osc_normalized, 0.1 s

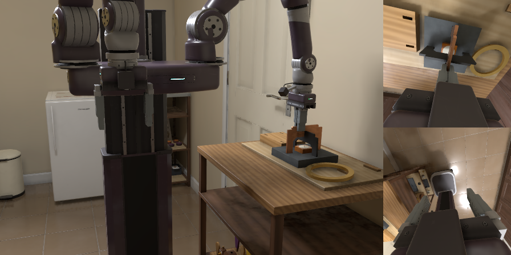R 334 -104 251, 0 0 -100, 0 -100 0, 94. L 61 542 130, 0 0 -100, 100 3 0, 6. Base. Camera 1148 -221 426, -92 31 -23, 32 95 0

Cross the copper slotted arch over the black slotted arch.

[0.000, 0.000, 0.000, 0.000, 0.000, 0.000, -1.00, 0.000, 0.000, 0.000, 0.000, 0.000, 0.000, 1.00, 0.000, 0.000, 0.000]
